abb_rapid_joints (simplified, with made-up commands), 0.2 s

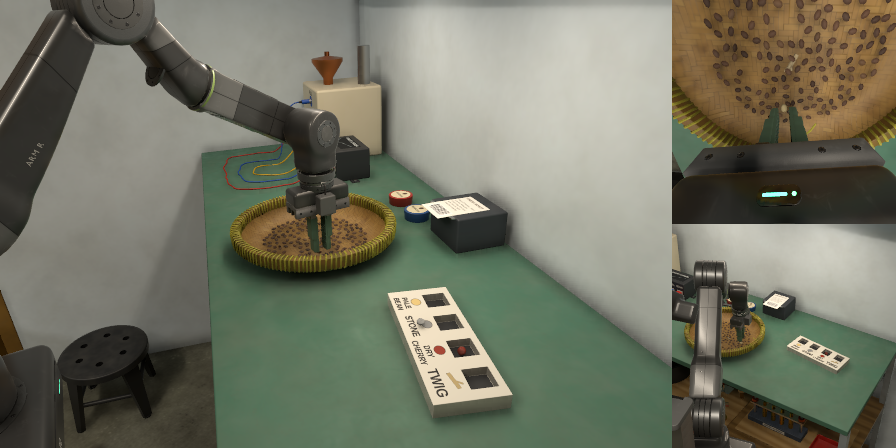R joints -17 52 67 0 61 -72, 655 110 37, 0 -1 -100, 100 -1 0, 14. Torso joints 417. Camera 295 -656 467, 42 81 -42, 88 -48 -5
MoveAbsJ [-16.8,52.3,66.6,-0.4,61.3,-72.3], v10, fine, tool0;
g_MoveTo 14.0;
Set_torso [417.0];

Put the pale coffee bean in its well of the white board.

MoveAbsJ [-16.8,53.4,67.2,-0.4,59.5,-72.3], v80, fine, tool0;
